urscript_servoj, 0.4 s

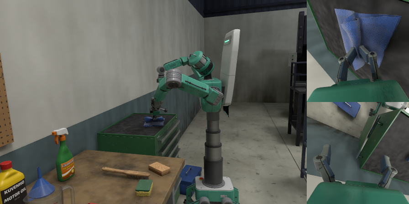R joints 158 39 20 102 -45 -73 24, 467 -400 272, 0 0 -100, 0 100 0, 116. L joints 124 35 42 117 -61 -17 73, 484 103 115, 20 -60 -77, -24 73 -63, 8. Torso joints 361. Base. Camera 213 2010 594, 14 -97 -17, -99 -13 -5
servoj([2.7639, 0.6881, 0.3407, 1.7792, -0.7886, -1.2678, 0.4171]) # right
rq_move(1) # right
servoj([2.1639, 0.6034, 0.7376, 2.0395, -1.0716, -0.2915, 1.2772]) # left
rq_move(237) # left
set_torso([0.361])
set_base([0.000, 0.000, 0.0000])

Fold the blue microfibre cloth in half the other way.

servoj([2.1203, 0.6347, 0.6765, 2.0519, -1.1084, -0.1976, 1.2518]) # left
rq_move(244) # left
set_base([0.000, 0.000, 0.0001])
